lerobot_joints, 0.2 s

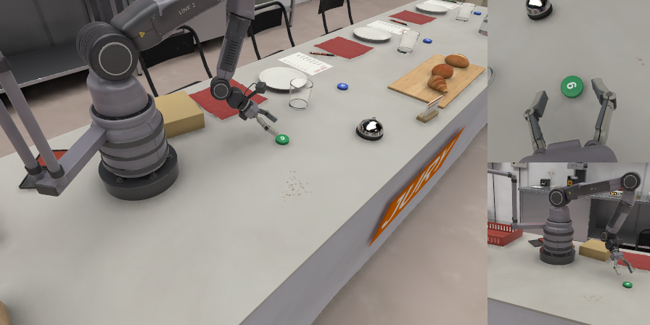R joints -48 68 133 -146 70 12, 339 221 58, 79 10 -60, 14 -99 3, 65. Camera 380 -555 590, -13 74 -66, 98 18 1
{"j1.pos": -48.1, "j2.pos": 67.5, "j3.pos": 133.3, "j4.pos": -145.9, "j5.pos": 69.8, "j6.pos": 12.3, "grip.pos": 71}

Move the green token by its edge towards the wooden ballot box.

{"j1.pos": -47.5, "j2.pos": 71.1, "j3.pos": 130.3, "j4.pos": -146.4, "j5.pos": 71.8, "j6.pos": 13.7, "grip.pos": 71}
